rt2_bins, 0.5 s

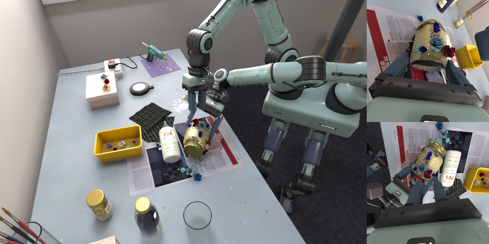R 339 -376 161, 21 4 -98, 83 -54 15, 29. L 333 -365 49, 84 -7 -54, 21 -87 44, 94. Camera 890 -106 679, -62 -37 -69, -47 88 -5

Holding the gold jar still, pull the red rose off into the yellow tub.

0 128 128 128 128 128 128 177 128 128 128 128 128 128 45
